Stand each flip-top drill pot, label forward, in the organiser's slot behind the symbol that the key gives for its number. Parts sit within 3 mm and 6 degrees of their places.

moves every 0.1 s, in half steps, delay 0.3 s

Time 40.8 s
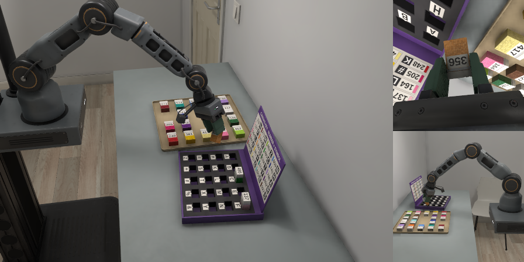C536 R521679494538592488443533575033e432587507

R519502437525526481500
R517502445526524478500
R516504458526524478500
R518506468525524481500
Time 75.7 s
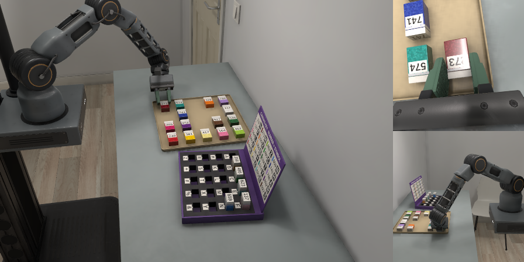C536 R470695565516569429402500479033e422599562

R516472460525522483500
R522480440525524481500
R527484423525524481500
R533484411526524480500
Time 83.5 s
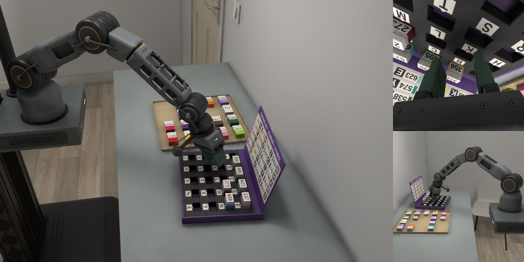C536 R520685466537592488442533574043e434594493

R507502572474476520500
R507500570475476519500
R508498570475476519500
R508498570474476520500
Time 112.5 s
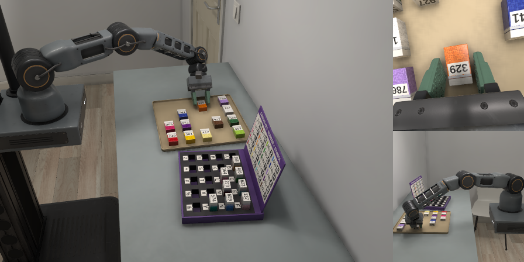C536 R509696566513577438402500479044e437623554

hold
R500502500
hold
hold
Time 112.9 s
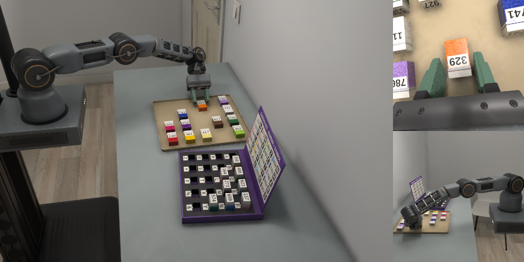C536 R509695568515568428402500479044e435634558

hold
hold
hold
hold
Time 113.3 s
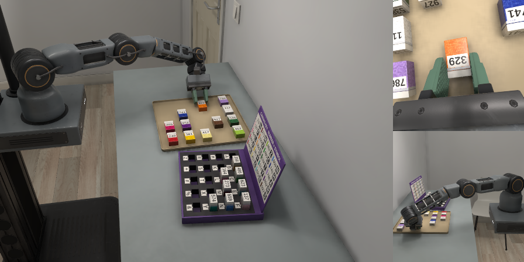C536 R509695568515568429402500479033e435634558

R500494498
R500486498502502500500
R499474496507506494500
R500464492512512489500
R500464480519518486500
R499474465523522483500
R498480443526524480500
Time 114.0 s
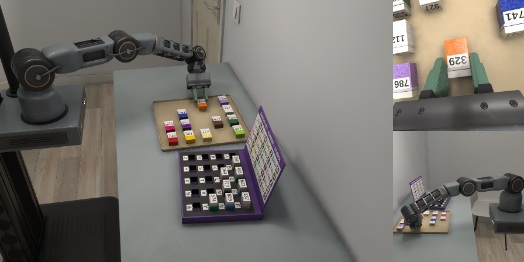C536 R509693568515569430402502481033e435630558

R497484427526524480500
R498482411527524482500
R498484400525526483500
R497484396525526481500
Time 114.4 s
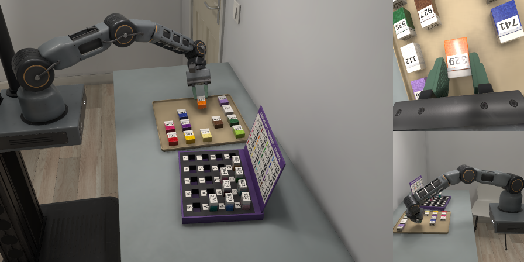C536 R508687561514578439401516497033e435612552

R497484396526524480500
R499484396526524480500
R499486396525524481500
R499488396525524481500
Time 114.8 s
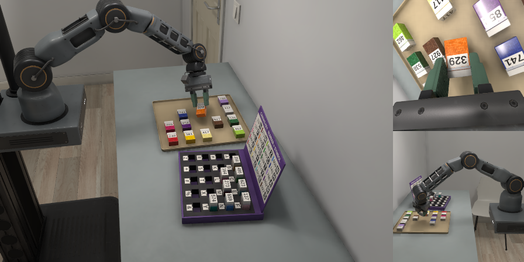C536 R508684540516586452406528519033e434595538

R499488396525524481500
R499490396526524480500
R499492396526524480500
R501492396525524481500
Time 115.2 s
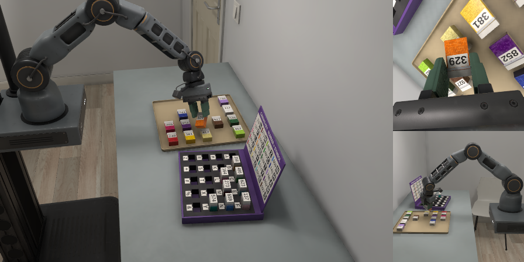C536 R508681519522592466416535541033e430585524

R500494394525524481500
R501496396525524481500
R499496396525524481500
R501496396526524480500
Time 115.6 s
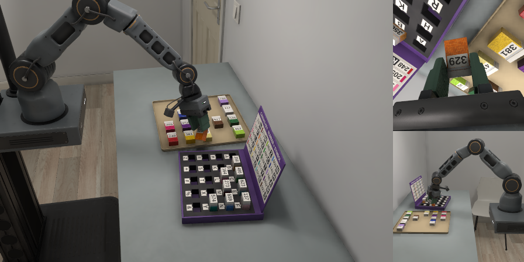C536 R508679496530593480430536561033e427580510

R500498394526526480500
R500500394526526480500
R501500396525524481500
R500500402525524481500
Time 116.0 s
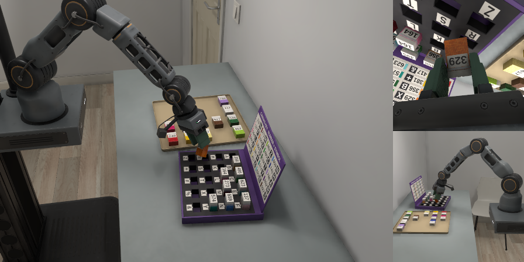C536 R508678474541591491447532579033e425580497

R502502410526524480500
R504506423526524480500
R508508439525524481500
R512512461523522481500
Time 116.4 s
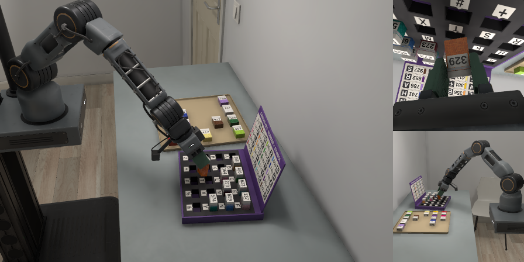C536 R508678452552585499466522592033e423584485

R516514478519520484500
R514514491514514489500
R510508498507508494500
hold
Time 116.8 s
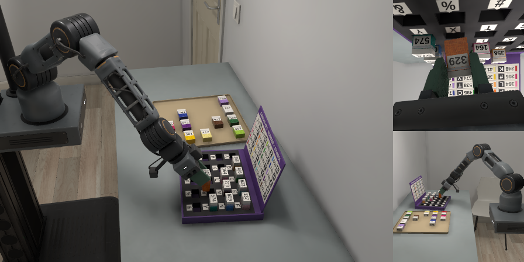C536 R510680439564577504484507599033e423590476

hold
hold
hold
hold
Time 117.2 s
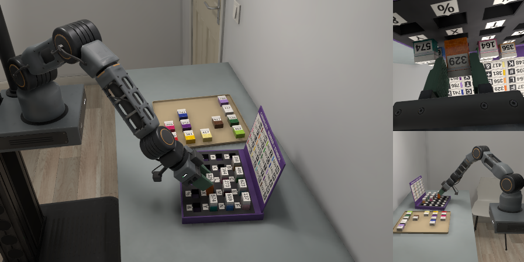C536 R512682438568573505492501600033e424593474

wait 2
R502502500502500498500
R504504501
R506506501
R507506503
R502508502
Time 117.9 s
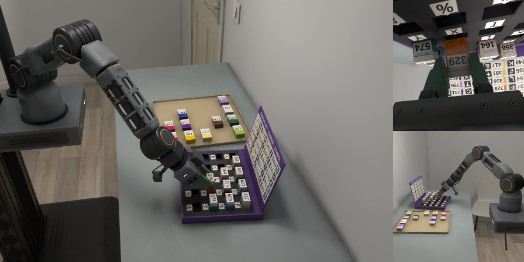C536 R512682438568573505492501600033e424593474

R500510500
R500512500
R500512500
R500512500
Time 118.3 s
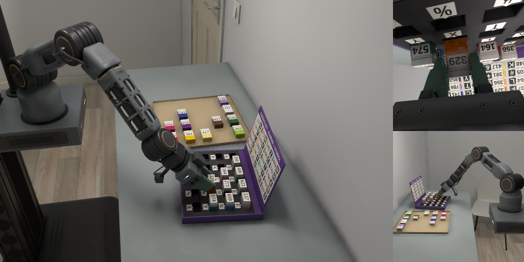C536 R513684438569573505492501600033e425595474

R500512500
R500512500
R500512500
R500512500
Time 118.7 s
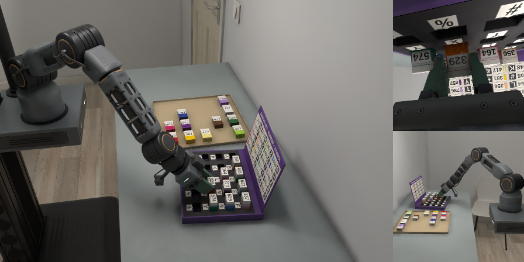C536 R513686438569573505492501600033e426596473

R500510500
R500506500
hold
hold
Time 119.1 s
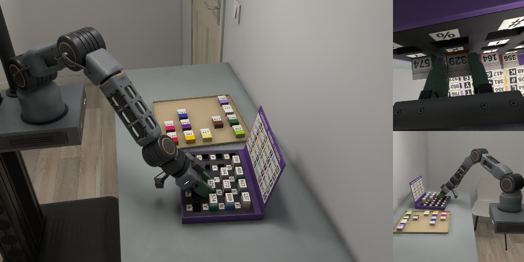C536 R513689438568573505492501600033e426598473

R500500500502500500510
hold
hold
hold
hold
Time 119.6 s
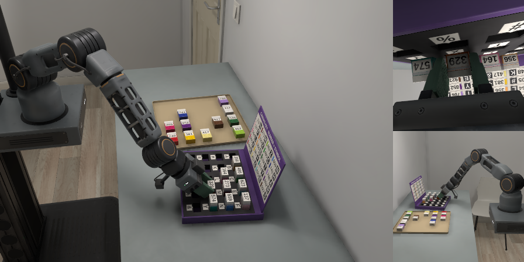C536 R513689438569572506492500600034e427598473

R496498501498500500500
R492492500498498500500
R482484500493494504500
R472476502488488509500
R473478508482482514500
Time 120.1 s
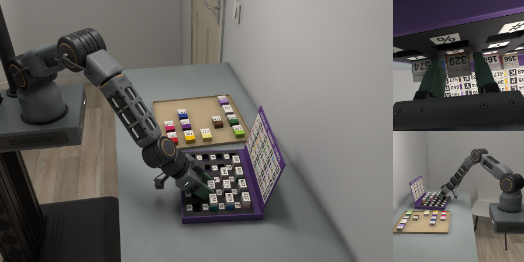C536 R513689438569573505492500600043e426598473

R481484516477478519500
R492494528474478520500
R498500537474476520500
R500502549475476519500
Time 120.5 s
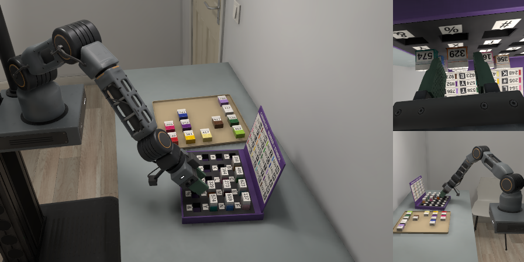C536 R508685439564577505483508598043e424593474

R502502559474476520500
R504500567474476520500
R504502569474476520500
R504502567474476520500
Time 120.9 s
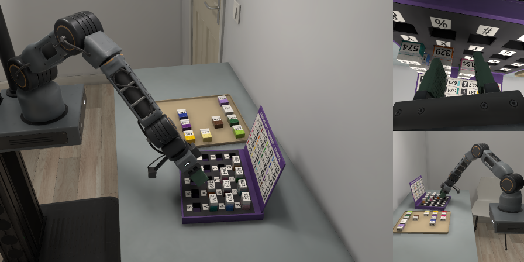C536 R507685446552585499465522591043e425589480

R502502569474476522500
R502500569474476522500
R504498569474476520500
R504500569474476520500
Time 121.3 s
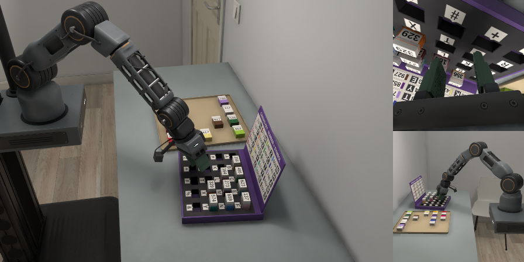C536 R507685460541591490446533578043e427586490

R504500569474476520500
R506500568475474519500
R506498568475474519500
R504500569474476520500
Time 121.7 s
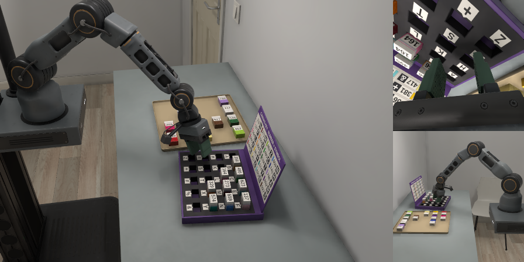C536 R508685475530593478429537560043e430585500

R504500569474476520500
R506500568474476520500
R506498568474476520500
R504498567475476519500
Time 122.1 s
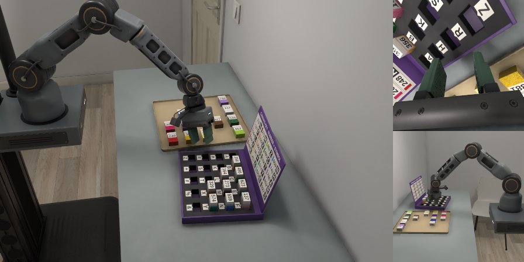C536 R509685490522591465415535539043e433587510

R505498564475476519500
R506498558474476520500
R504498550474476520500
R504500538475476519500
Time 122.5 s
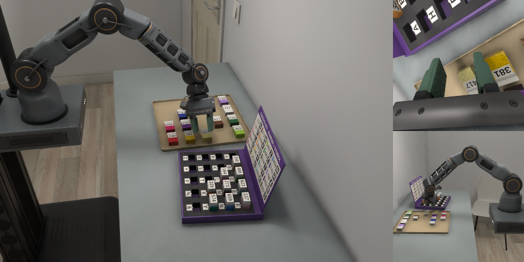C536 R510684504516586452405528517043e435591521

R502504528475476519500
R502510518477478519500
R502516510479482517500
R501516504486488511500
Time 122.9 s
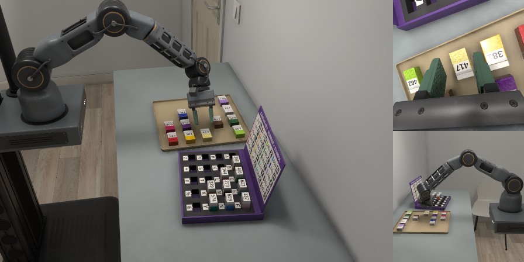C536 R511684515514578439401515496043e437596529

R500510502491492506500
hold
hold
hold
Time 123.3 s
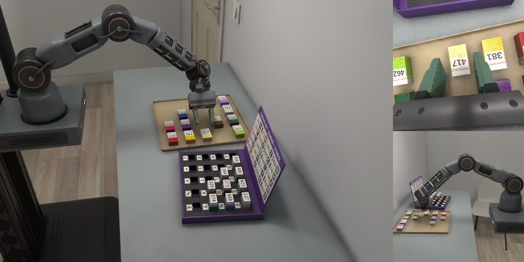C536 R511687517514570430402501482043e439602534

R504518497
R507536496500498500500
R505542497
R502534500500498500486
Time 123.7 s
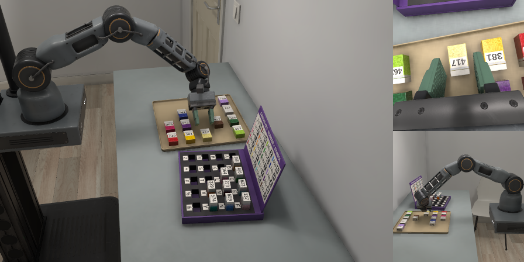C536 R511687518515568429402500480043e439602534

R500520500
R502510500
hold
hold
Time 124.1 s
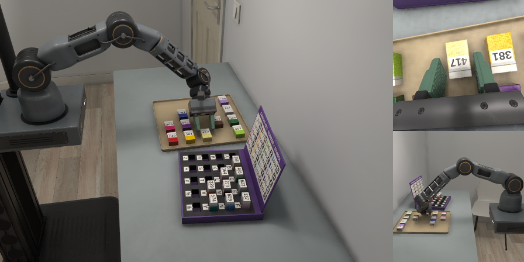C536 R512695517515568429402500479043e441608534

hold
R500494500500502500500
R500486500502504498500
R500474500509508494500
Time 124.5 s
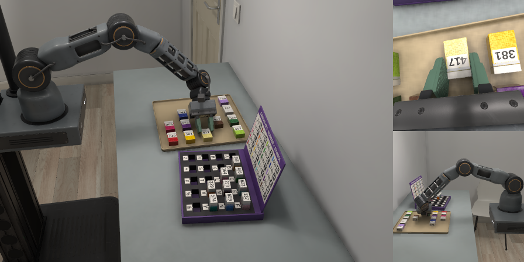C536 R512696517515568429402500479033e442609534

R497466496514512489500
R496466489519518484500
R494476481523522483500
R493482467525524483500
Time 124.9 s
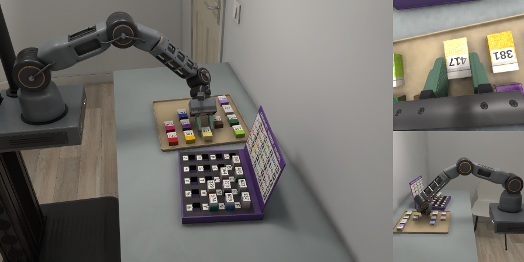C536 R512693517515570430402502482033e441606534

R491486455526524480500
R488484441526524480500
R486484433526524480500
R484482426526526480500
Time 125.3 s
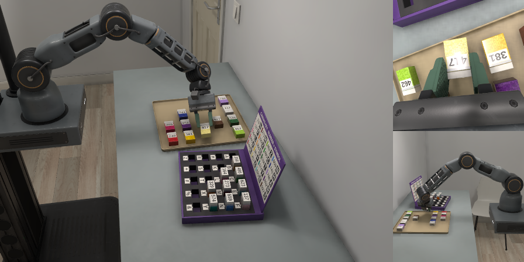C536 R511688513514578440401516498033e438598529

R484482422525526481500
R483484420525524483500
R483486420525524483500
R485486419526524480500
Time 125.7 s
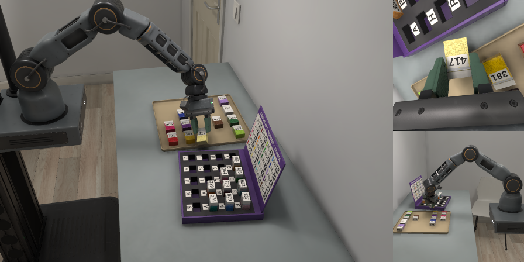C536 R509684499517587453406529519033e434589518

R485488419526524480500
R485488419525524481500
R485490419525524481500
R485492419525524481500
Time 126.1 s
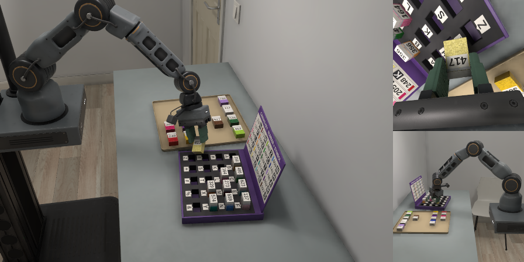C536 R505681482522592467416535542033e429583507

R485494417525524481500
R485494419526524480500
R485494419526524480500
R485498419526524480500
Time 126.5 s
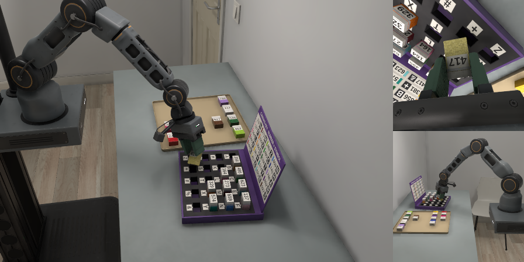C536 R502679465530593480430536562033e424580496

R485500419526524480500
R488500421525526481500
R488500423525526481500
R488502433526524478500
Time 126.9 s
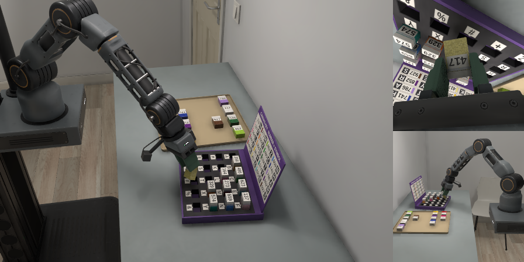C536 R499678448541591491448531579033e421581485

R490502441526524478500
R496504454526524480500
R503508465525524481500
R510512478523522483500
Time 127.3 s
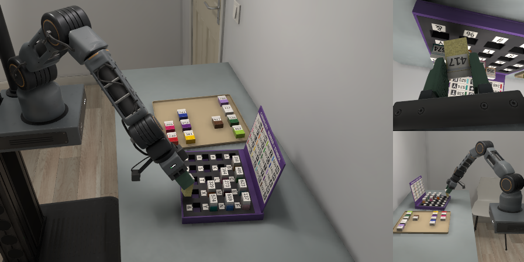C536 R496679432553585499467521592033e418585475

R514514489521520483500
R512512498514514489500
R508508498507508494500
hold
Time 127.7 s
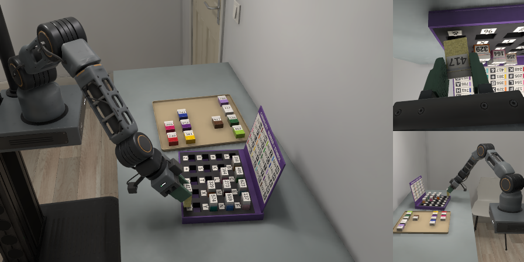C536 R497680424564576504485507599033e417590468

hold
hold
hold
hold
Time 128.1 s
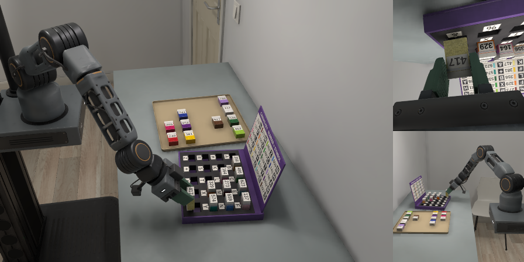C536 R499682424569573505492500600033e417593467

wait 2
R502500502
R506502501
R511502502502500500500
R513502501
R511504502
R510504500
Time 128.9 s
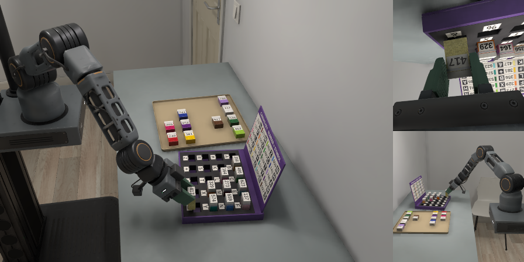C536 R499682424569573505492500600033e418593467

R510506500
R510506500
R506506501
R502508502
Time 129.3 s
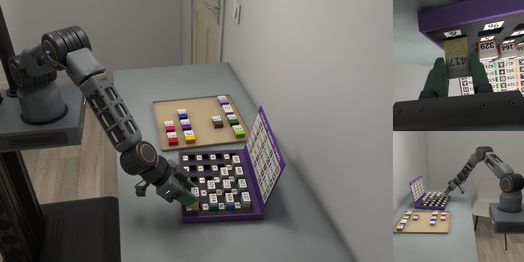C536 R502683424569572505492500600033e419595467

R500512500
R500512500
R500512500
R500512500
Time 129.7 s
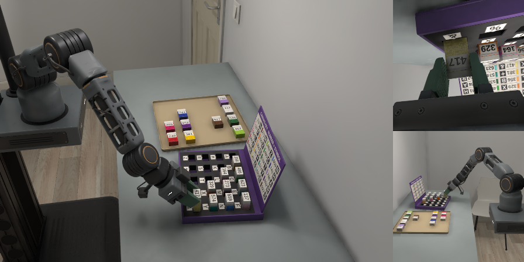C536 R503685424569572505492500600033e420596467

R500512500
R500512500
R500510500
R500512500
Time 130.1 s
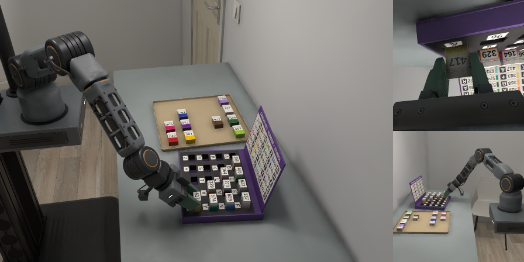C536 R503687424569573506492500600033e421598466

hold
hold
hold
R500500500500500500510
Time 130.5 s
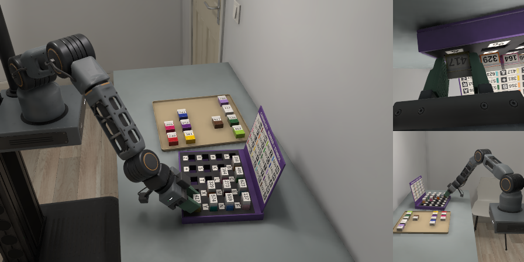C536 R503690424569572506492500600033e421599465

hold
hold
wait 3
R498498500
R494496499
